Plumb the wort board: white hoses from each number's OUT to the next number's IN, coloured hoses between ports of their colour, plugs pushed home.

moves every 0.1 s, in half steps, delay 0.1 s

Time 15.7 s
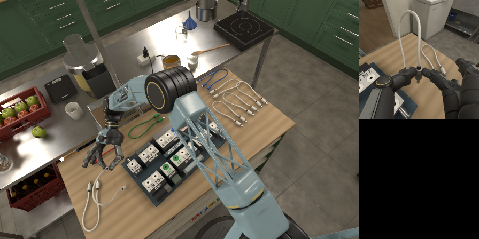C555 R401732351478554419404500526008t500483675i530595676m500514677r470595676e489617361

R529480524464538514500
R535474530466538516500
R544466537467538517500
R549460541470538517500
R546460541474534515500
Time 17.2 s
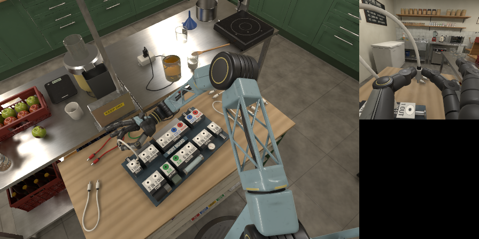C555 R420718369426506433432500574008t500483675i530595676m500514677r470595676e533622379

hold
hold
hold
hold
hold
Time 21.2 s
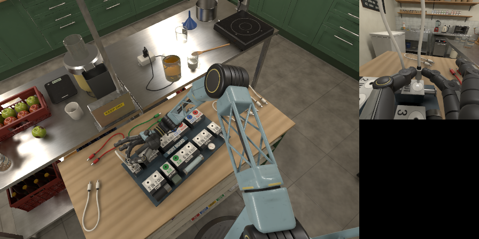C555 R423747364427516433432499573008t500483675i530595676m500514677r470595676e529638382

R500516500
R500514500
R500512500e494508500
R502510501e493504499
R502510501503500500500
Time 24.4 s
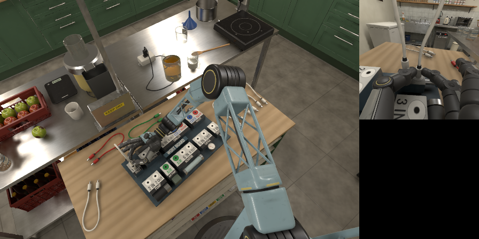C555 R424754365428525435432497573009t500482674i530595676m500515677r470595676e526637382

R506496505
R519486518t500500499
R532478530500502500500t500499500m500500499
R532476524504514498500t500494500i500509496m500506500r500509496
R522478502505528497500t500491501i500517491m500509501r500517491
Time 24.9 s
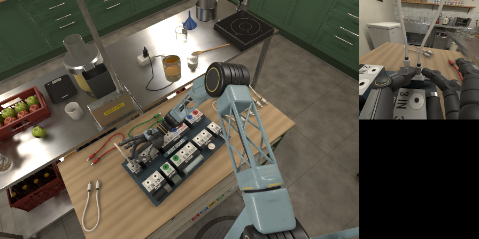C555 R429751369426526438435497576013t500480674i530596676m500517677r470596676e532632382

R520474473504540501500i500520488m500509501r500520488e583454497
R527474449502546507500t500495501i500519487r500519487e614476501
R529476441504546508500i500513490r500514490e628498503
R525480445503544505500i500509492r500510492e624516502
R512486458503534503500i500505495e595526502
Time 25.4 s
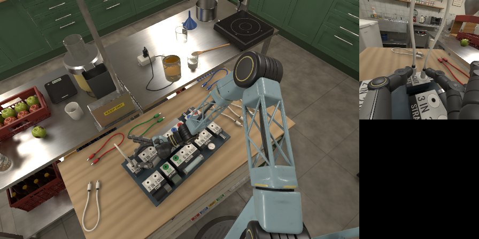C555 R433745361409525467464493593029t500473675i530620661m500525678r470621660e552627381

R498496475502522501500
R489500491502510501500t500499500i500502498r500503497
R491504498500504500500
R497500500i500501500
hold
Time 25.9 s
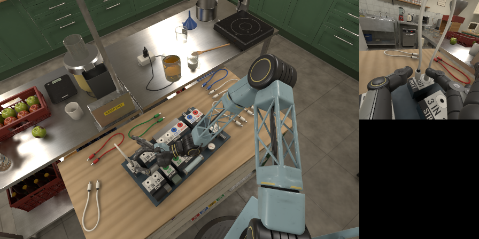C555 R433744356405525481478492597030t500472676i530625656m500526678r470622659e565632382

hold
R488502498t500503500m500497500r500503498
R480504496t500504500m500496500
R475504495m500496500
R480502496t500504500m500496500
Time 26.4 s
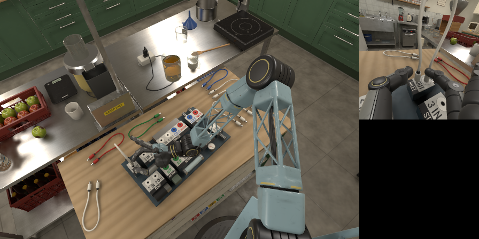C555 R430745356405525480478492597024t500475675i530625657m500522678r470624657e563633382

R488502498t500504500m500496500
Rt500504500m500496500
Rt500504500m500496500
Rt500504500m500496500
Rt500504500m500496500
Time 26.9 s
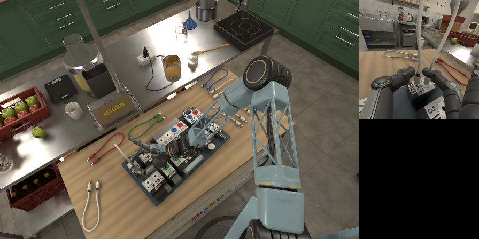C555 R428745356405525481478492597014t500480675i530625657m500517678r470625657e562634383

Rt500504500m500496500
Rt500504500m500496500
Rt500504500m500496500
Rt500504500m500495500
R501498498t500499500m500495500
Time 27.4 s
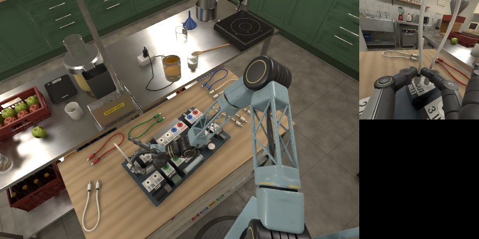C555 R428745356405525481478492597006t500484676i530625657m500513678r470625657e562634383

R505492494498502499500m500494500
R512484486497506500500m500493499
R533482467493510505500m500493499
R552486447491516508500m500493499
R563490438493522502500t500512496i500498501m500483492r500497503e573532494
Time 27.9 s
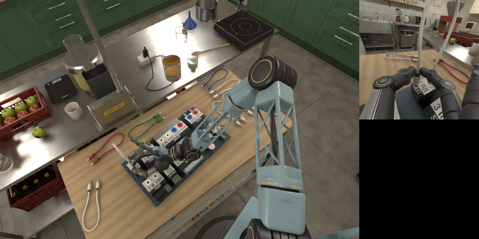C555 R434742349403522486485495599005t500480677i530625657m500509679r470625657e570635382

R558490434495526493500t500522491i500495505m500469482r500493506e526492493
R548496446496524492500t500532484i500492506m500456469r500493506e481470497
R531506463498520493500t500535481i500492506m500452464r500492506e467484501
R518512481498512496500i500492506r500492506e485506503
Ri500492506r500492506e496506502
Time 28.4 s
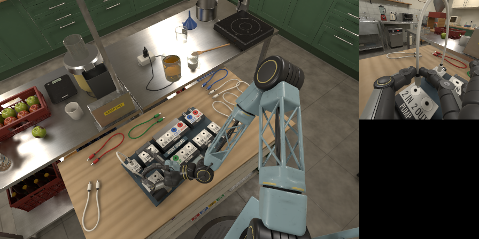C555 R445742338404527503503498600003t500482676i530616664m500508679r470616664e571633381

Ri500492505r500492505
Ri500492505r500492505
Ri500492505r500492505
Ri500492505r500492505
R498502496i500492505r500492505
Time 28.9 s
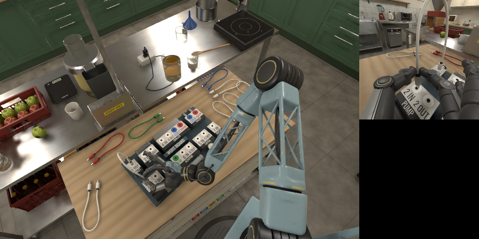C555 R445742338404527504503499600002t500482676i530603672m500508679r470603672e571634382

R496508492i500493503r500494503
R496512492
R495512496
R497510500i500498501r500498500
R499510502r500498501
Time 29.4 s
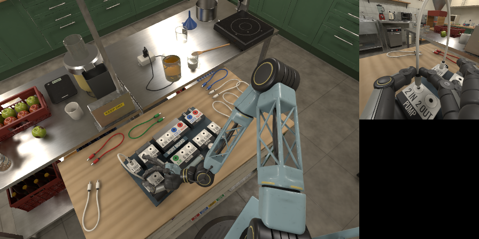C555 R445744337404527504503499600002t500482676i530596675m500508679r470597675e569637382

R502510501503500503500r500498501
R506508502503500505500
R509504505504500508500
R510504506504500508500r500499500e526528501
R508510506505500507500e517530501
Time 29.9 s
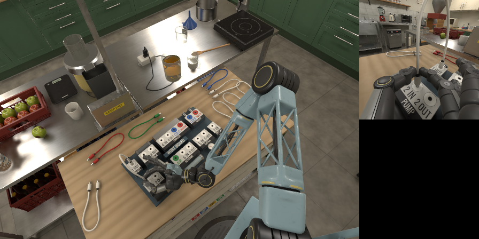C555 R446746338403522504503496600003t500482676i530595676m500508679r470595676e572642383

R505516504e512528502
R502524504
R500526503
R502530501
R500532500
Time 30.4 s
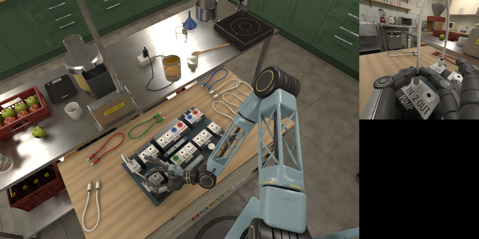C555 R446749338402520504503495600003t500482676i530595676m500508679r470594676e573647383

R502530501
hold
R502520501
R502510501
R502502501
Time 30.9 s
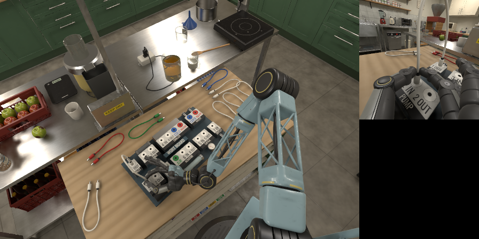C555 R446750338402519504504495600003t500482676i530595676m500509679r470594676e573649384

R502494501
R502492501
hold
hold
hold
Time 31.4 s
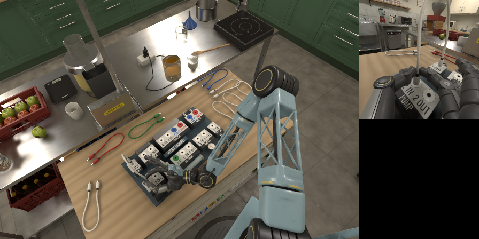C555 R446749338402521504503495600003t500482676i530595676m500508679r470594676e572646383

R500500500t500530484i500503498m500458470r500504498
R502502501t500514493i500516492m500480487r500515492
R503502500t500497499i500524485m500507498r500520489
R506500500t500492500i500521486m500515499r500522486
R514498502t500490501i500517487m500516500r500518487e517500496
R526494501t500492501i500510492e529494493
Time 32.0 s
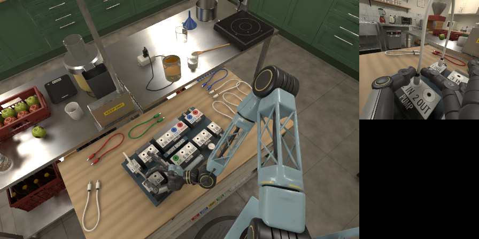C555 R447749338402521505504495600019t500477676i530619661m500520677r470618662e574646383

R541492498t500497500m500505500
R555490499m500500501
R552486510500496500500m500499500r500501499
R536484525500490500500r500501499
R506484549500482497500m500499500
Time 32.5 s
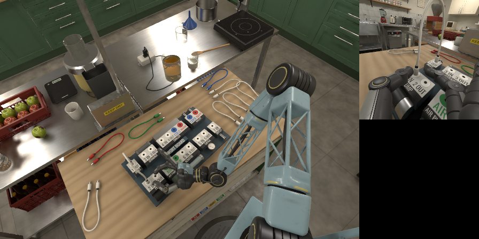C555 R458746339402521503502495600027t500474676i530625657m500524678r470624657e582641380

R481484573500474497500
R461482587501466496500
R450482594501464493500
R439482598502462491500
R431484598502462491500
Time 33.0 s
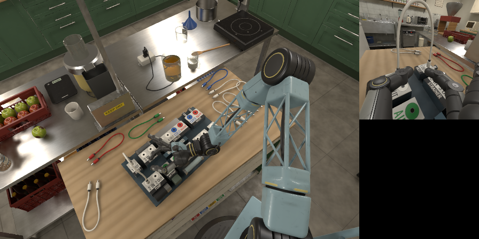C555 R450741362407525475473495596026t500474676i530625657m500523678r470625657e567620378

R423486595503460490500
R418488588505462488500e358486495
R411490574507462485500e370504496
R405494561509460484500e399530502
R398498550513460482500e418550507
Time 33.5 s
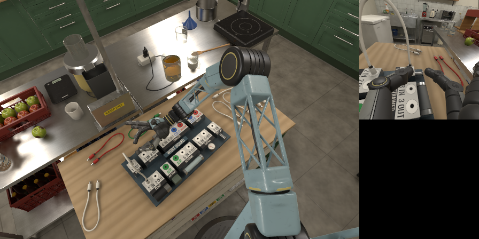C555 R428738382425537445440496580026t500474676i530625657m500523678r470625657e535619378

R388504531519460477500e414554503
R377508507526460475500e399548493
R375508478532460474500e389538483
R379508461536460476500e387530473
R385506448541460477500e389518461
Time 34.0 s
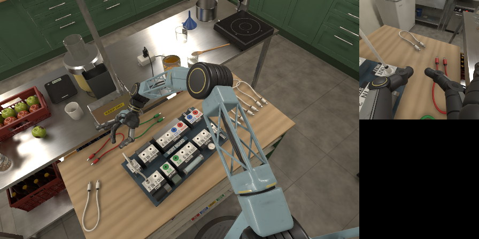C555 R399741382458563434415497552026t500474676i530625657m500523678r470625657e509631376

R391504437542462481500e385504450
R400502429543462483500e382486435
R411502425543462486500e390482432
R419502422546464489500e397468424
R427506416549464491500e404452412
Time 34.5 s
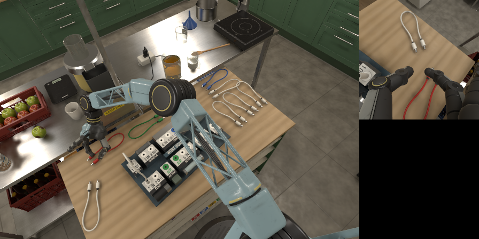C555 R375742366489588453402498520026t500474676i530625657m500523678r470625657e480630360

R441510406552466494500
R454518399554468495500
R475526399554472498500
R493536400551478501500e442426389
R507544417540484502500e451442399
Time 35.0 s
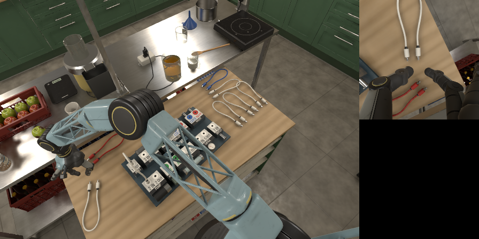C555 R364748342500600495400499494026t500474676i530625657m500523678r470625657e460614334

R513546441530490502500e460464417
R512546471517494501500e471490450
R507540488
R506526500
R503510500
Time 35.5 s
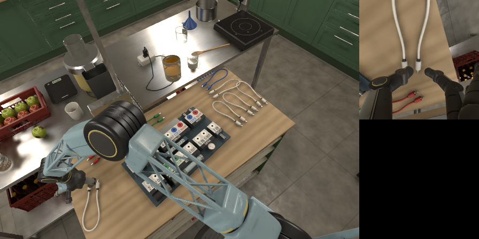C555 R366758335499600509401500489026t500474676i530625657m500523678r470625657e453611323

hold
hold
R502512501t500501500m500498500
R501522498498502499500t500504500m500496500
R503526497t500507498i500497502m500488496r500498502
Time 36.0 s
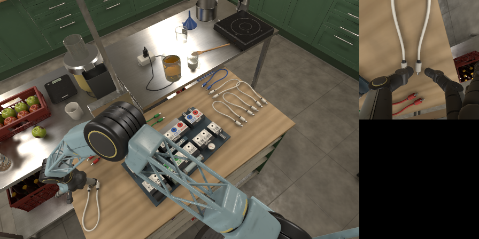C555 R366759335499600508401500489025t500474676i530625657m500523678r470625657e453612323

R501522498t500500501i500499500m500499500r500501500
R502520501t500500501i500501500m500499500
R500518500t500509497i500498502m500487495r500497502
R500518500t500501500i500501499m500501501r500499500
R500516500r500502498
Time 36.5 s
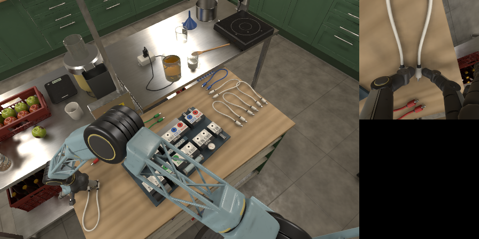C555 R366765334499600508401500489007t500481674i530623658m500512675r470620661e451616323

Rm500509504r500503497
Rt500498501m500506502r500503497
Ri500501500r500505496
Rm500505501r500503497
hold
